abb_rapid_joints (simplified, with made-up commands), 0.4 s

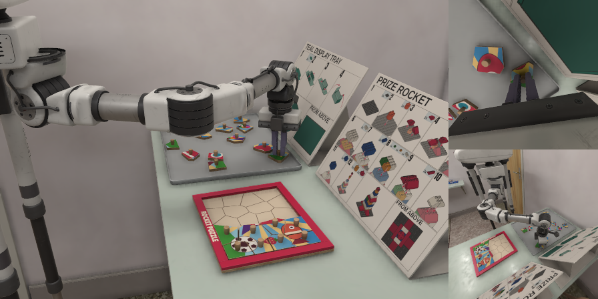R joints 34 90 -89 82 90 -91 -12, 828 66 27, 0 0 -100, 86 -51 0, 11. Torso joints 546. Base. Camera 472 -994 526, 17 90 -41, 98 -19 -2
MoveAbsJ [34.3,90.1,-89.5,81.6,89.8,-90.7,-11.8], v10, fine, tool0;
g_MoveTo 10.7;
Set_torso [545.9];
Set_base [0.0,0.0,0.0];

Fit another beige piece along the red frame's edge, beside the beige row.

MoveAbsJ [34.9,93.2,-88.8,82.0,92.8,-91.8,-11.2], v40, fine, tool0;
g_MoveTo 0.0;
Set_torso [541.7];
Set_base [0.0,-0.1,0.0];
